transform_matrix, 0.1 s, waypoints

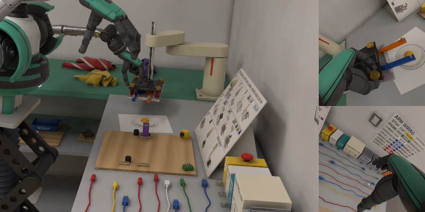R 393 -472 456, 0 0 -100, 100 0 0, 96, tips 15 -12 123, 21 106 124, 4 106 125, -13 107 122, -28 104 102. L 362 429 134, 0 1 -100, -98 -17 0, 22, tips 15 -29 125, 24 -66 126, 6 -65 125, -10 -41 57, -22 -41 52. Base. Camera 566 -1638 713, -4 95 -31, 99 7 8
right matrix: 0.000 1.000 0.004 0.393 1.000 0.000 0.000 -0.472 0.000 0.004 -1.000 0.456; gripper: 0.096; thumb: 0.015 -0.012 0.123; index: 0.021 0.106 0.124; middle: 0.004 0.106 0.125; ring: -0.013 0.107 0.122; little: -0.028 0.104 0.102
left matrix: 0.174 -0.985 -0.002 0.362 -0.985 -0.174 0.005 0.429 -0.005 0.001 -1.000 0.134; gripper: 0.022; thumb: 0.015 -0.029 0.125; index: 0.024 -0.066 0.126; middle: 0.006 -0.065 0.125; ring: -0.010 -0.041 0.057; little: -0.022 -0.041 0.052
base: 0.000 0.000 0.000

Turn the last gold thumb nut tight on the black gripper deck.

right matrix: 0.000 1.000 0.000 0.393 1.000 0.000 0.000 -0.472 0.000 0.000 -1.000 0.456
left matrix: 0.530 -0.848 -0.004 0.362 -0.848 -0.530 0.004 0.428 -0.005 0.001 -1.000 0.134; gripper: 0.032; thumb: 0.015 -0.023 0.125; index: 0.024 -0.070 0.125; middle: 0.006 -0.070 0.125; ring: -0.010 -0.041 0.060; little: -0.022 -0.041 0.054
